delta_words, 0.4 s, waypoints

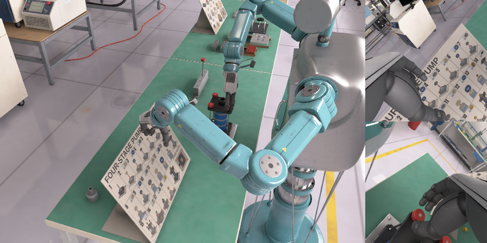R 200 783 1117, 0 100 0, -23 0 -97, 30, tips 16 25 124, 24 70 125, 7 70 125. L -81 675 782, 9 99 11, 79 0 -61, 44, tips 15 -6 124, 15 -87 125, 6 -44 74. Base. Camera 1783, 0 62 79, 100 0 0

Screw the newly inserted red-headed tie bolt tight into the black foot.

R ccw 28 open 1t500500500i500500500m500500500 L right 1 up 1 close 1t500500500i500500500m500500500 B500500500
